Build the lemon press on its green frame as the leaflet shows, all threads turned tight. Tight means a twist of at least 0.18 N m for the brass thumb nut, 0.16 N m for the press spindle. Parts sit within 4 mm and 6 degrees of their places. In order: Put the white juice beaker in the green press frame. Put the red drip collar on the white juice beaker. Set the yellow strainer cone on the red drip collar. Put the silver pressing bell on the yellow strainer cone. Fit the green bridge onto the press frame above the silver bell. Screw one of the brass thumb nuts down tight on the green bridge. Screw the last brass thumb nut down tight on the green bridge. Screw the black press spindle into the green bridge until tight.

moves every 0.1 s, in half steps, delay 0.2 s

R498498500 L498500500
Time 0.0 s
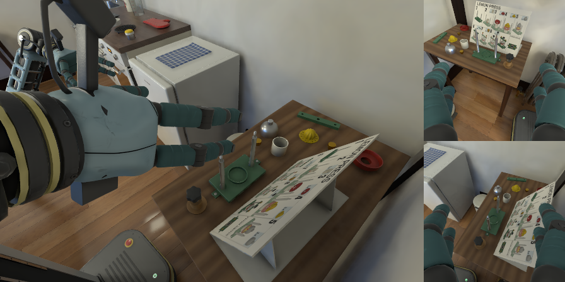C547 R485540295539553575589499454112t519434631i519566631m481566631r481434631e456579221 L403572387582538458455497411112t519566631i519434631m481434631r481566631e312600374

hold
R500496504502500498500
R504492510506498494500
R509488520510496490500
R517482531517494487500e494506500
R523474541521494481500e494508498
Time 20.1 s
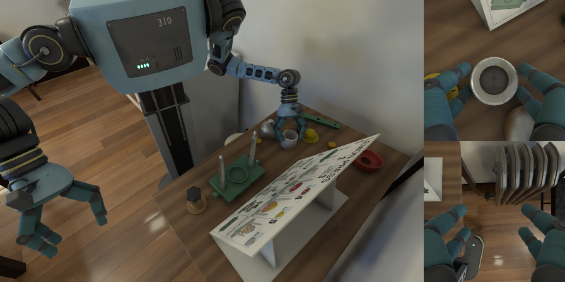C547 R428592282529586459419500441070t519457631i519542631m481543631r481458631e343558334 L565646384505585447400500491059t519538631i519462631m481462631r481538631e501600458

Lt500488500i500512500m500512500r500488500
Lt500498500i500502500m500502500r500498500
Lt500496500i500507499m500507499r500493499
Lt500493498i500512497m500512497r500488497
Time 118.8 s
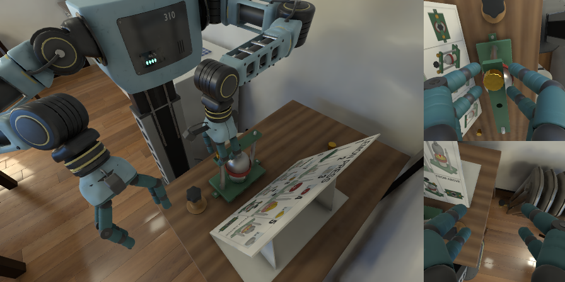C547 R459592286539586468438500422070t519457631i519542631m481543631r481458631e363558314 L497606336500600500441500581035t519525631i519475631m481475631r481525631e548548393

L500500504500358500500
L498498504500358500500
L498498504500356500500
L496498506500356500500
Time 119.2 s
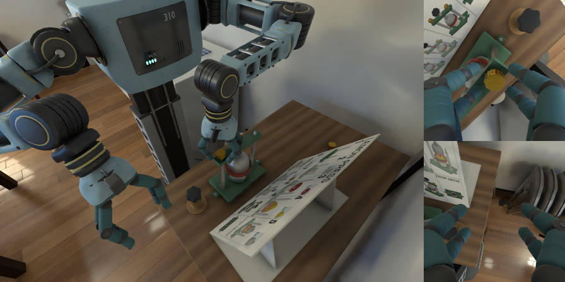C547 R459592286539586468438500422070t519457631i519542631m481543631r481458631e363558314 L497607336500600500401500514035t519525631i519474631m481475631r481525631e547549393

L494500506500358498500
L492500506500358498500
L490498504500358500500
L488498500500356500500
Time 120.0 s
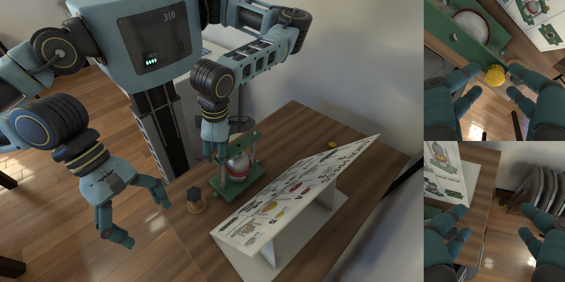C547 R459592286539586468438500422070t519457631i519542631m481543631r481458631e363558314 L495606336500600500491500400035t519525631i519474631m481475631r481525631e546552392

L503498484500358500500
L507498484500364500500t500495500i500504500m500506500r500495500
L506500488500402500500
L504500494500446500500i500504500m500506500r500495500
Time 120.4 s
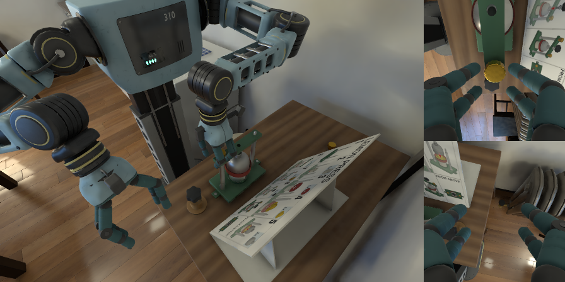C547 R459592286539586468438500422070t519457631i519542631m481543631r481458631e363558314 L494606333500600500566500425035t519525631i519474631m481475631r481526631e544553391

Lt500495500i500504500m500506500r500495500
Li500504500m500506500r500495500
Lt500501500i500504500m500506500r500495500
Li500499500m500506500r500495500
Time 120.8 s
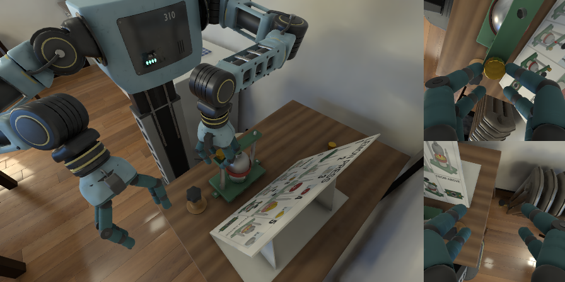C547 R459592286539586468438500422070t519457631i519542631m481543631r481458631e363558314 L495606331500600500591500459025t519520631i519479631m481481631r481520631e544554390

Li500499500m500506500r500495500
Lm500506500r500495500
Lm500506500r500495500
Lm500506500r500495500
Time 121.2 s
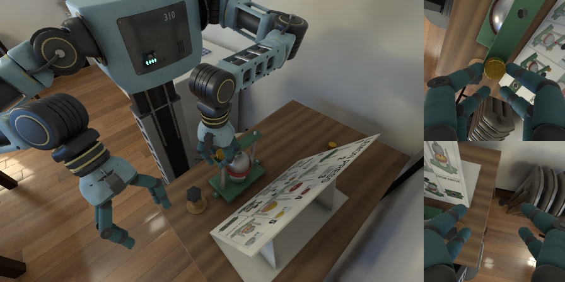C547 R459592286539586468438500422070t519457631i519542631m481543631r481458631e363558314 L495606331500600500591500459026t519521631i519479631m481488632r481514631e544554390

Lr500495500
Lr500495500
Lt500495499i500508498m500509496r500492497
Lt500482493i500527488m500527483r500475485
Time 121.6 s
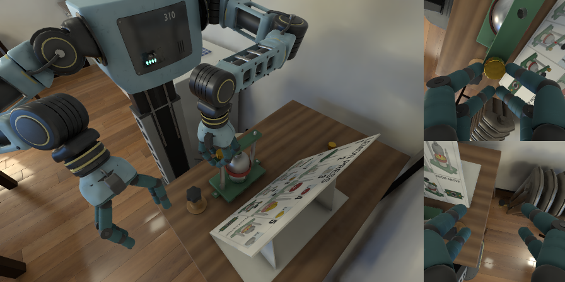C547 R459592286539586468438500422070t519457631i519542631m481543631r481458631e363558314 L495606331500600500591500459026t519521631i519479631m481494632r481509631e544554390

Lt500501500i500501500m500501499r500496499
Lt500489496i500517493m500519489r500481490
Lt500477490i500533482m500534475r500466476
Lt500469483i500543470m500543461r500458463
hold
L500498504i500543469r500458462
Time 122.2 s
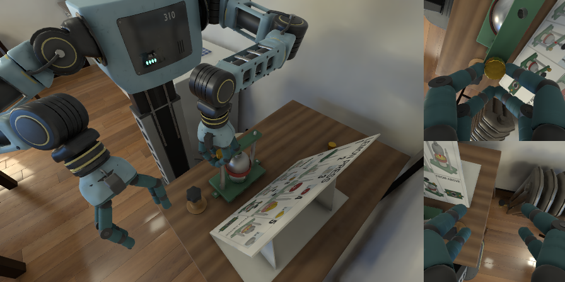C547 R459592286539586468438500422070t519457631i519542631m481543631r481458631e363558314 L495606331500600500591500459019t519518630i519482630m481496631r481506631e544554390

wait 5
L498496504
hold
hold
L494496508500528498500
L490496510500558498500
L487496514500582500500
L487496516500590500500
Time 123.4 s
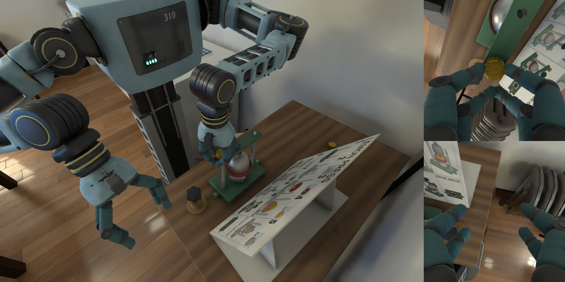C547 R459592286539586468438500422070t519457631i519542631m481543631r481458631e363558314 L495606331500600500590500457019t519518630i519483630m481497631r481506631e544554390

L489496516500594500500
L489496518500594500500
L491496520500594500500
L493496520500594500500
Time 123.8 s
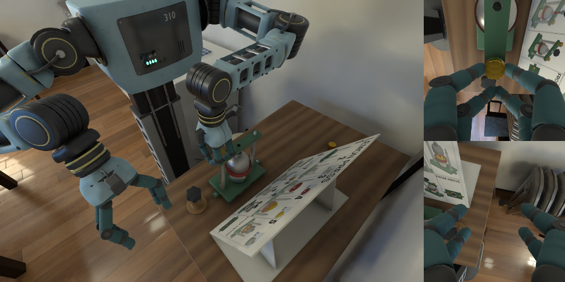C547 R459592286539586468438500422070t519457631i519542631m481543631r481458631e363558314 L493606333500600500560500420019t519518630i519483630m481497631r481506631e544553390

L495496520500594500500
L497496520500596500500
L499496520498596500500
L501496520498596500500
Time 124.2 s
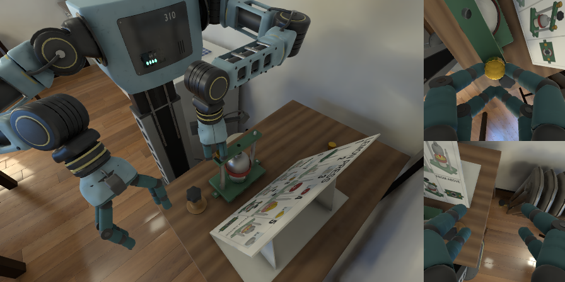C547 R459592286539586469438500422070t519457631i519542631m481543631r481458631e363558314 L492606335500600500512500401019t519518630i519483630m481497631r481506631e544552391

L503496520500594500500
L505496518500594500500
L507496518500594500500
L509496516500594500500
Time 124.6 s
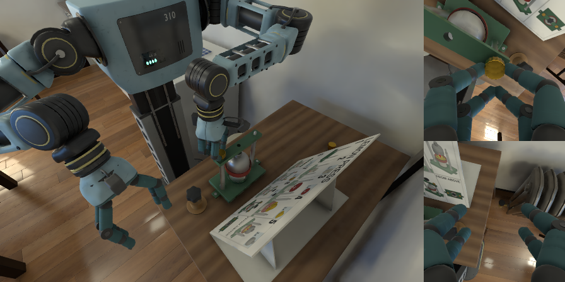C547 R459592286539586468438500422070t519457631i519542631m481543631r481458631e363558314 L493606337500600500460500409019t519518630i519483630m481497631r481506631e546551392

L511496514500594500500
L511496514500596500500
L514496513498596500500
L514496511498596500500
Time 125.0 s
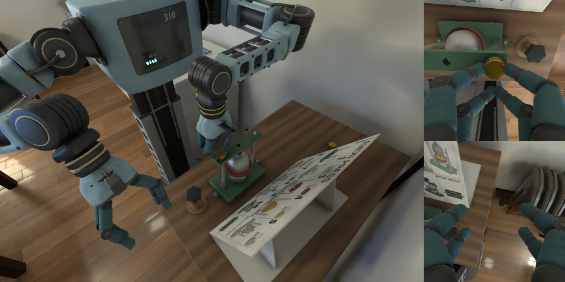C547 R459592286539586468438500422070t519457631i519542631m481543631r481458631e363558314 L494606339500600501419500441019t519518630i519483630m481497631r481506631e548550394

L514496509498594500500
L514496507500594500500
L514496503500594502500
L514496503500596502500
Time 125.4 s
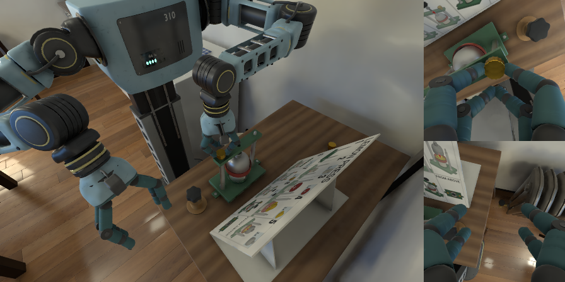C547 R459592286539586469438500422070t519457631i519542631m481543631r481458631e363558314 L496606340500600500400500490019t519518630i519483630m481497631r481506631e549549395

L514496501500596502500
L512496498500592500500
L508496500500566500500
hold
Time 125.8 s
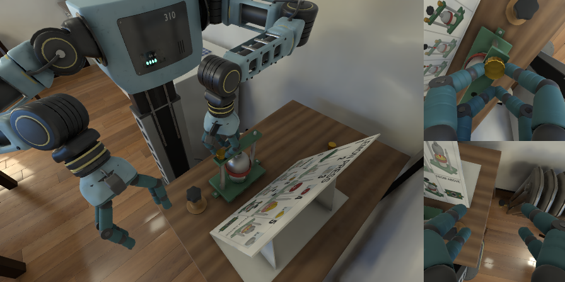C547 R459592286539586468438500422070t519457631i519542631m481543631r481458631e363558314 L499606340500600500409500542019t519518630i519483630m481497631r481506631e550548396

hold
L500496504
hold
hold
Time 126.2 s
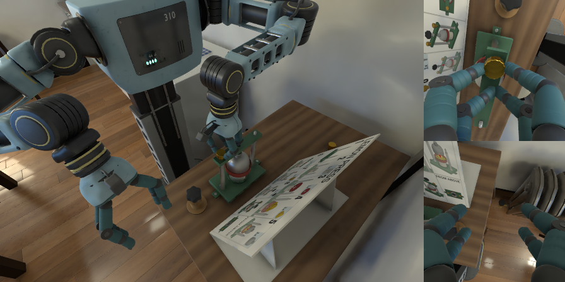C547 R459592286539586468438500422070t519457631i519542631m481543631r481458631e363558314 L500606339500600501423500564019t520518630i519483630m481497631r481506631e550547396

Lt499485494i501525488m500525484r500475485
Lt500499500i500499500m500499500r500499500
Lt500502500i500498500m500498500r500502500
Lt500504500i500497500m500496500r500504500
Lt499508500i500494499m500488499r500513499
Lt499508501i500493500m500483500r500515500
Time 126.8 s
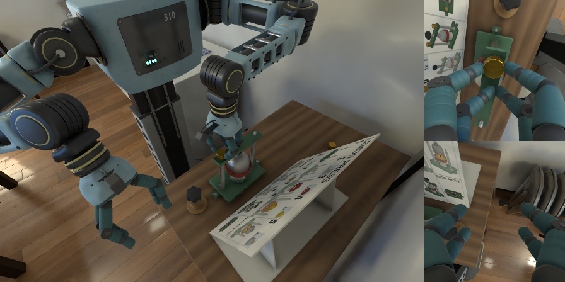C547 R459592286539586468438500422070t519457631i519542631m481543631r481458631e363558314 L500606339500600501424500565023t520519630i519480631m481494632r481507632e550547396

L500500502498502500500t499503501i500495500
Lt499498501i500501501m500491500r500507500
Lt499496501i500504501m500506500r500494500
Lt499495500i500504500m500506499r500494499
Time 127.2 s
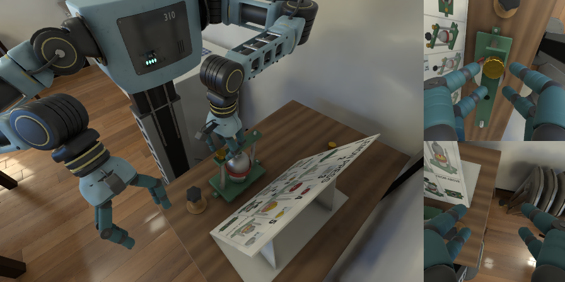C547 R459592286539586468438500422070t519457631i519542631m481543631r481458631e363558314 L500606339500600500425500566037t520527631i519473631m481480631r481521631e550547396

Lt500495500i500505500m500506500r500494500
Lt500494500i500506500m500506500r500494500
Lt500495500
Lt500497500i500501500m500505500r500495500
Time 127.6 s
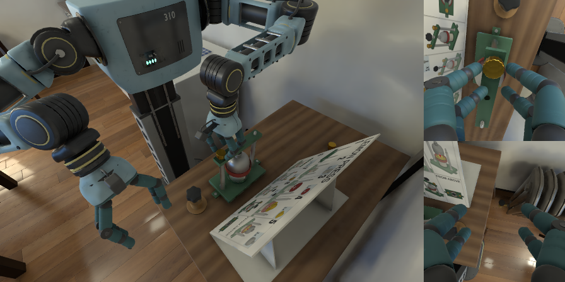C547 R459592286539586468438500422070t519457631i519542631m481543631r481458631e363558314 L500606339500600500425500566028t519521631i519477631m481483631r481517631e551547397

Lt500500499m500506500r500494500
Lm500506500r500494500
Lm500506500r500494500
Li500502500m500503500
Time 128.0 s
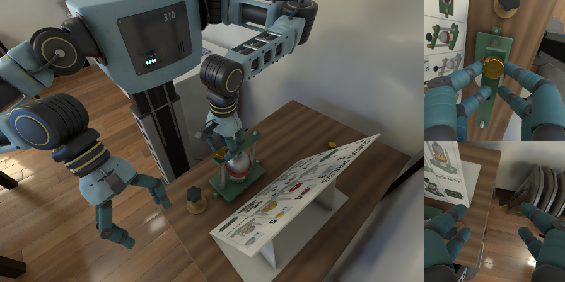C547 R459592286539586468438500422070t519457631i519542631m481543631r481458631e363558314 L500606339500600500425500566024t519519632i519479632m481489631r481511631e551547397

Lt500487496i500520493m500517491r500483491
Lt500476488i500537480m500532476r500468476
Lt500469482i500546467m500540463r500460463
Li500545468m500539464r500462465
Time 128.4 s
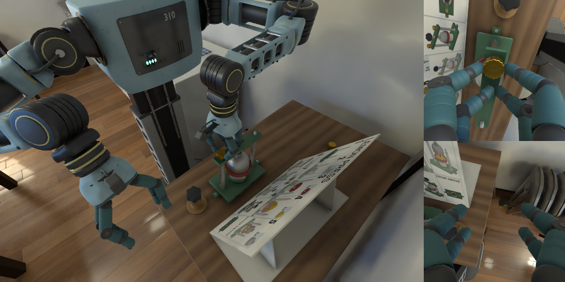C547 R459592286539586468438500422070t519457631i519542631m481543631r481458631e363558314 L500606339500600500425500566022t519518631i519480631m481494631r481506631e551547397

L500498502500506500500t500470483r500462465
L502498500500518500500i500545468
L504498500500530500500
L504498498500536500500
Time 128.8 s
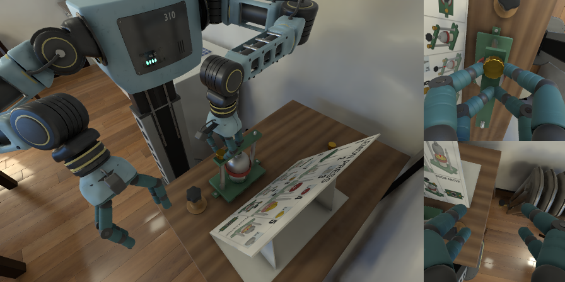C547 R459592286539586468438500422070t519457631i519542631m481543631r481458631e363558314 L500606339500600500426500567019t519516630i519481631m481495630r481504630e550547397

L504498498500538502500
L504498498500540502500
L502498498500534502500
L502498500500522500500
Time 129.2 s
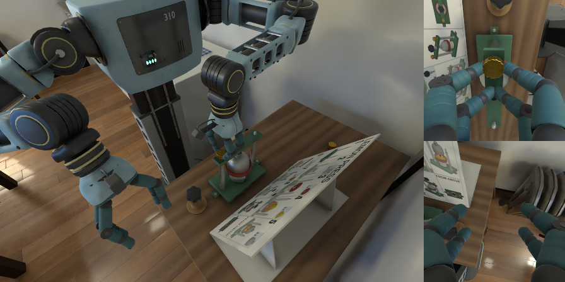C547 R459592286539586468438500422070t519457631i519542631m481543631r481458631e363558314 L501606338500600500440500580019t520516630i519481631m481495630r481504630e550547396

L500498500500512500500
L500498502
hold
hold
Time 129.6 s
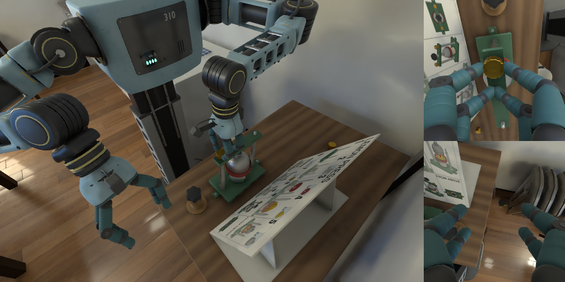C547 R459592286539586468438500422070t519457631i519542631m481543631r481458631e363558314 L501606338500600500449500586019t520516630i519481631m481495630r481504630e550547396

Lt499484494i500526488m500523486r500477486
Lt500499500i500499500m500501500r500501500
Lt500502500i500498500m500498500r500502500
Lt500504500i500496500m500496500r500504500
Lt499510500i500492500m500485500r500514500
Lt498511500i500491499m500483500r500516500
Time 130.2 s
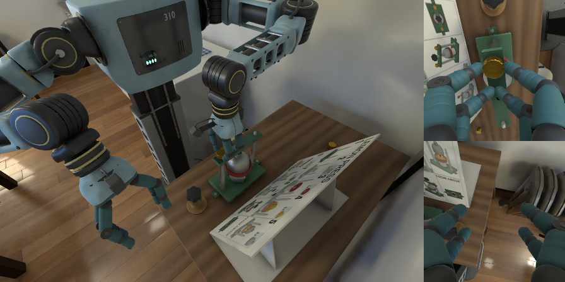C547 R459592286539586468438500422070t519457631i519542631m481543631r481458631e363558314 L501606338500600500450500587024t521519630i519478631m481493631r481507631e550547396

Lt498505500i500496499r500514500
Lt499499501i500502500m500492500r500508500
Lm500496500
hold
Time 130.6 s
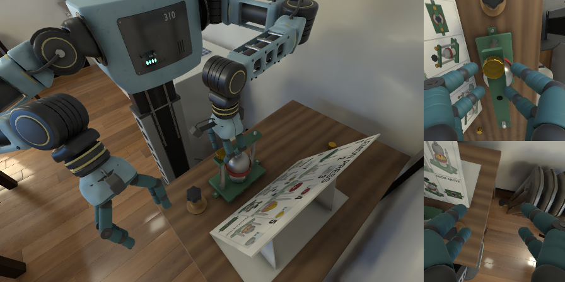C547 R459592286539586468438500422070t519457631i519542631m481543631r481458631e363558314 L501606338500600500451500587040t519528630i519472631m481478631r481522631e550547396

hold
Lr500501500
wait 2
L500490504
L500478504
L504456504500496500500
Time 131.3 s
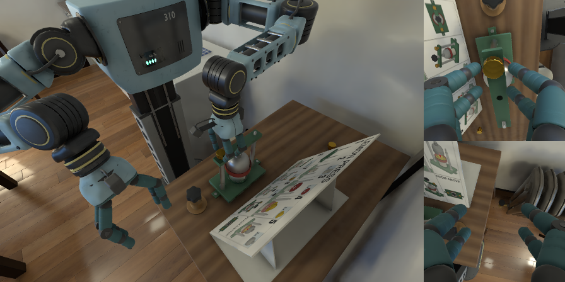C547 R459592286539586468438500422070t519457631i519542631m481543631r481458631e363558314 L501606338500600500451500587034t519525631i519475631m481475631r481525631e550547396

L512440506500488500500
L533442515500466500500
L557456524500444500500
L575478531500426500500
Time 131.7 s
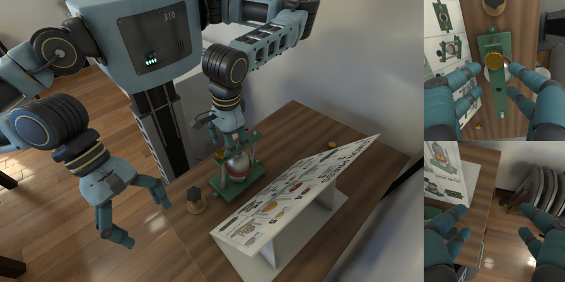C547 R459592286539586468438500422070t519457631i519542631m481543631r481458631e363558314 L502599338500600500448500585034t519525631i519475631m481475631r481525631e551544397

L585494535500418500500
L585504535500416500500
L585512535500414500500i500499500
L583516533502416500500
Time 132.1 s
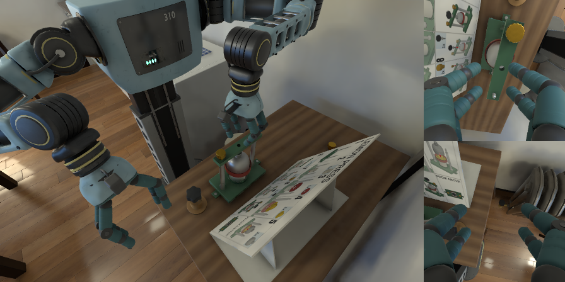C547 R459592286539586468438500422070t519457631i519542631m481543631r481458631e363558314 L514596343500600500418500558034t519525631i519475631m481475631r481525631e556542405

L583518533502416500500
L583520535500416498500
L583522535500416498500t500501500m500499500r500501500
L583522535500416498500
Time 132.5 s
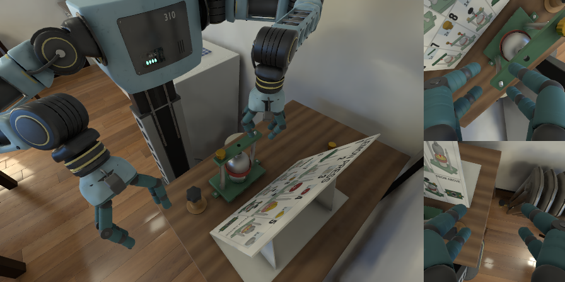C547 R459592286539586468438500422070t519457631i519542631m481543631r481458631e363558314 L527598347499600500401499513035t519525631i519474631m481475631r481525631e562544415

L583522535500416500500
L583524533500416500500
L583524533500418500500
L583526533500418498500
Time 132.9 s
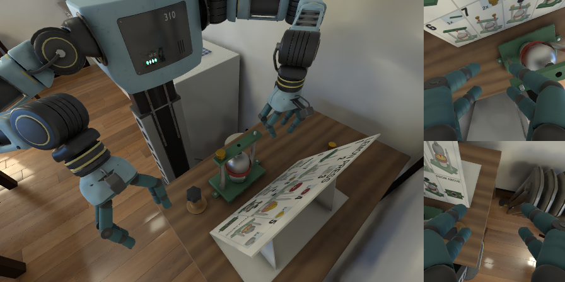C547 R459592286539586468438500422070t519457631i519542631m481543631r481458631e363558314 L541602353500600500406499466036t519526631i519474631m481474631r481526631e564545425

L583526533500418498500i500499500m500499500r500501500
L583526535500416498500
L583526533500416500500
L583528533500416500500e501504528
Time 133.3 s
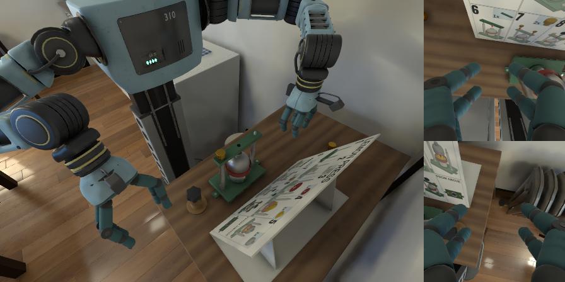C547 R459592286539586468438500422070t519457631i519542631m481543631r481458631e363558314 L555606358500600500432500427036t519526631i519474631m481474631r481526631e566547433

L581528533500416500500t500501500i500499500m500499500e501500526
L583528533500416498500
L581530533500418498500
L583532533500418498500
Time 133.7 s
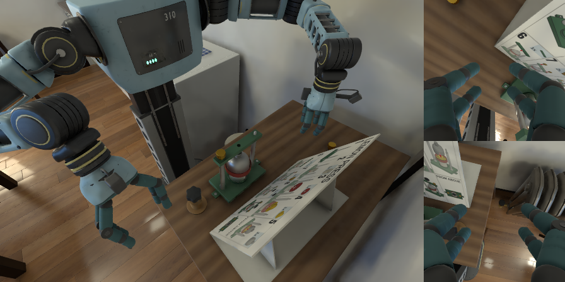C547 R459592286539586468438500422070t519457631i519542631m481543631r481458631e363558314 L569611363499600500474499403037t519526631i519473631m481473631r481527631e566548439

L581532533500418500500t500501500r500501500
L583534533500416500500
L583536533500416500500i500499500m500499500
L583540535500416498500
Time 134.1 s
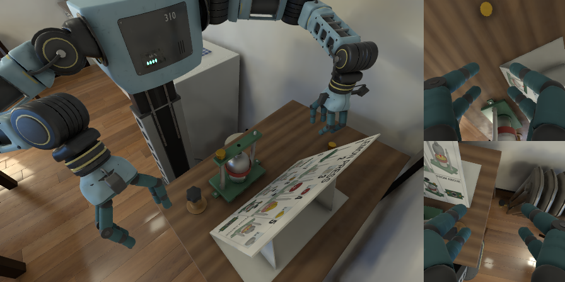C547 R459592286539586468438500422070t519457631i519542631m481543631r481458631e363559314 L582616368500600500521500402038t519527631i519473631m481473631r481527631e566549442

L583546535500416498500
L579556533500420498500
L571562529500426498500
L551562520500446498500
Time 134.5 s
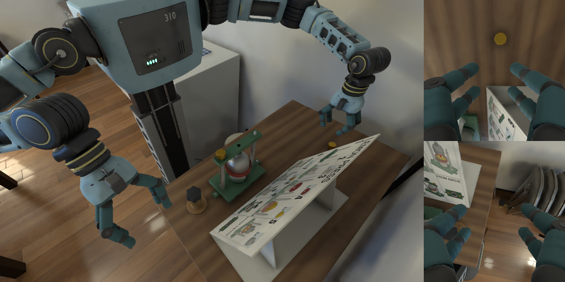C547 R459592286539586468438500422070t519457631i519542631m481543631r481458631e363559314 L596623373499600500564500423039t519528631i519472631m481472631r481527631e566552442

L530552513500466498500
L512534506
hold
hold
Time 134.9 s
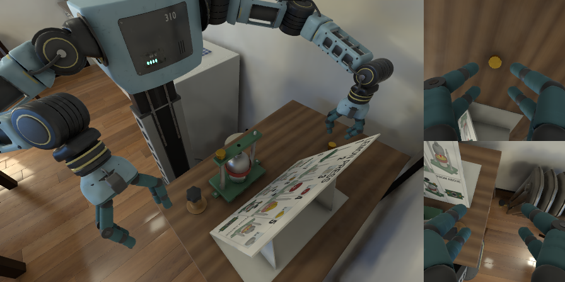C547 R459592286539586468438500422070t519457631i519542631m481543631r481458631e363559314 L605633376499600500584500446039t519528631i519472631m481472631r481527631e565556438

hold
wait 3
L498500498
hold
hold
